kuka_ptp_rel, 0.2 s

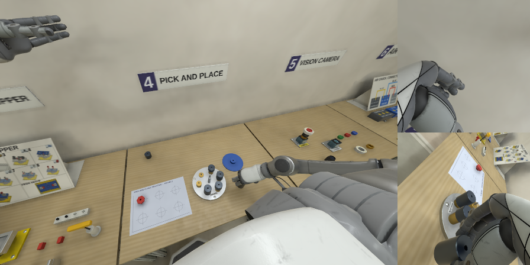R joints -41 77 -11 119 -80 19 92, 275 -382 107, 27 -11 -96, 37 93 0, 33, tips 14 25 134, 25 74 135, 7 74 135, -11 47 60. L joints 58 47 -20 109 76 -37 99, 694 75 713, -6 -99 9, -100 7 1, 104, tips 9 10 133, 25 -112 135, 7 -113 135, -11 -113 131. Torso joints 900. Camera 124 -42 761, 61 -35 -71, -49 -87 0

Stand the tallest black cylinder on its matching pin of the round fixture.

R: PTP_REL {A1 6.07, A2 2.32, A3 -2.01, A4 1.34, A5 -2.73, A6 3.08, A7 4.94}
R: GRIP(18.2)
L: PTP_REL {A1 0.09, A2 -0.01, A3 -0.01, A4 -0.10, A5 0.06, A6 -0.03, A7 -0.03}
